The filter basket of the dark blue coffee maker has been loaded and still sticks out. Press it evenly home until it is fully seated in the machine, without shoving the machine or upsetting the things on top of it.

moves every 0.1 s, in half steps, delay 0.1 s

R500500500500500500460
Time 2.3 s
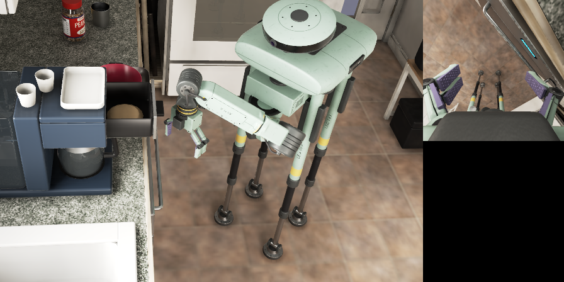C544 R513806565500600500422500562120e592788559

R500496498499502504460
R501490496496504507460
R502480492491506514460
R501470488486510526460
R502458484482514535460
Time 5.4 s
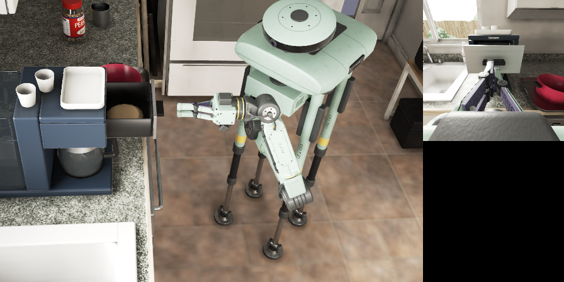C544 R508754547401500489489500599000e608835545

R455500498
R462500497500502502500
R464500496
R460500495
R452500495
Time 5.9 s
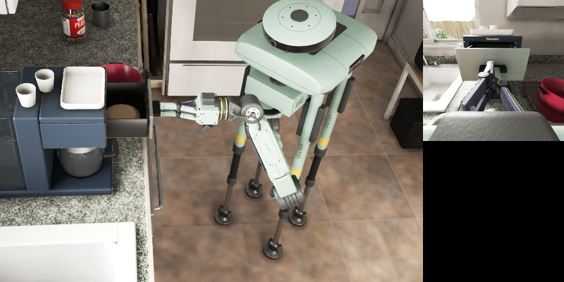C544 R496754546401500490490500599000e601833544

R448500494
R448500494
R448502496
R448500494
R448500494
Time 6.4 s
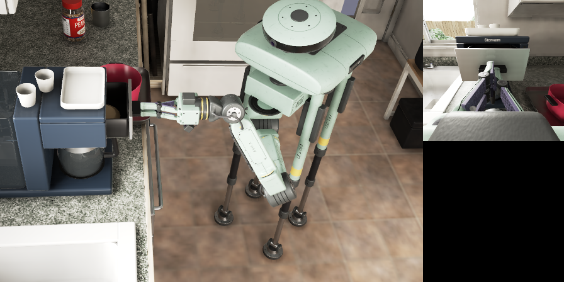C544 R484753545401500490490500599000e593830544

R448500494e463492500
R454502496e467494501
R462500497e471494502
R472500498
R482500498
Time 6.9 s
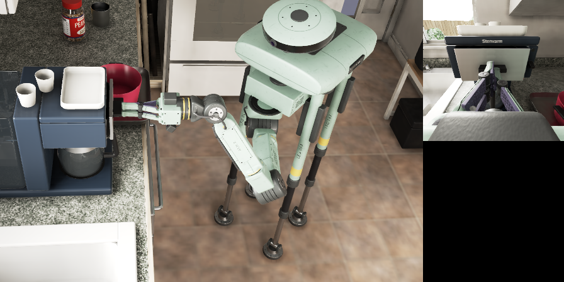C544 R470754543401500490490500599000e584827544

R488500497
R490500498
hold
R496500499
R496500499
R494500499
hold
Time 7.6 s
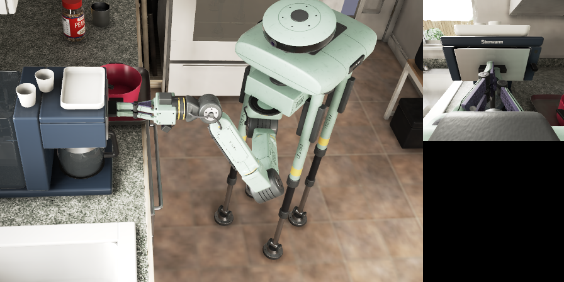C544 R467754543401500490490500599000e582827544

hold
R510500500500498500540
R528500502500498500540
R554500506500500500540
R570500508500500500540
R578500508500502500540
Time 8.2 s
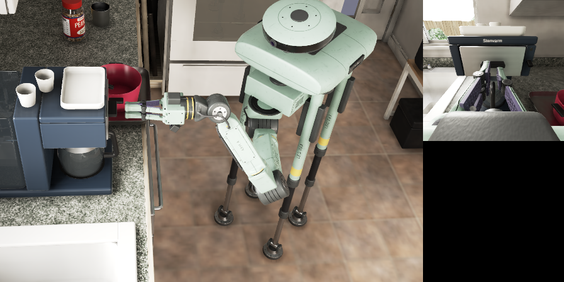C544 R476754544401500489489500599017e586828544

R578500510500502500540
R566500507500500498540
R548500505500500498540e524510501
R526498504500502500540
R508502502500502500540
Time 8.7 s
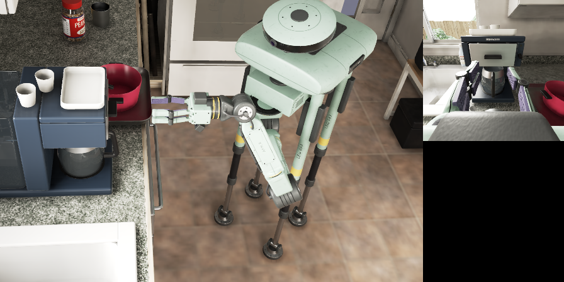C544 R493754546401500489489500599061e598831544

R500500500500500500540
R500500498500500500540
R500500498500500500536
R500500500
hold
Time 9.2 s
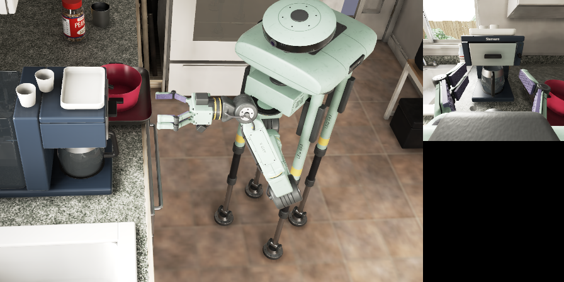C544 R493754545401500490490500599105e598832544

hold
hold
hold
hold
hold
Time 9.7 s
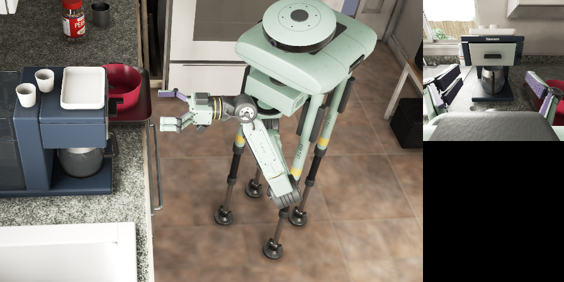C544 R493754546401500490490500599119e598832544

hold
hold
hold
hold
hold
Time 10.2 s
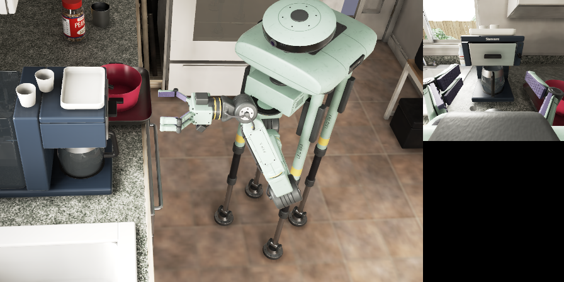C544 R493754546401500490490500599119e598832544

done
